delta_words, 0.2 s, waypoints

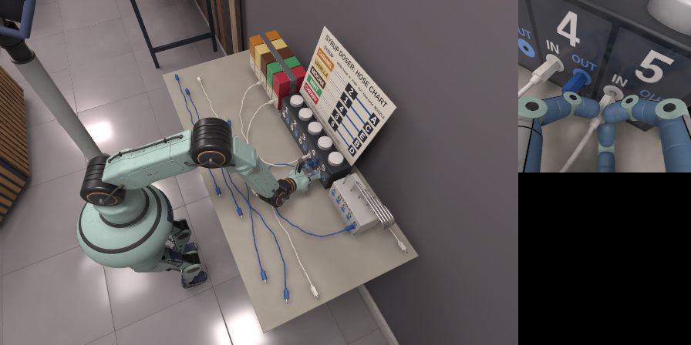R 212 1036 585, 67 44 59, 55 23 -80, 9, tips 0 -14 133, 6 4 130, -13 10 133. Base. Camera 1086, 0 87 49, 100 1 0

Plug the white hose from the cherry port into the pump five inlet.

R right 5 up 2 away 1 tipaway 1 cw 2 tipright 2 close 9t500509494i498498499m510490490 B500500500
